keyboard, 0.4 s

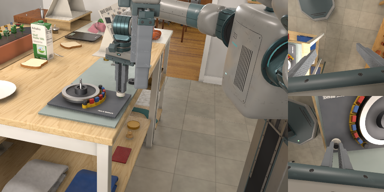R -58 505 1051, 1 100 0, -86 1 50, 15. L 4 213 545, 0 100 0, 9 0 -100, 128. Base. Camera 565, 3 45 89, 100 -7 0

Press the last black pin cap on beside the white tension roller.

R> d1 z27
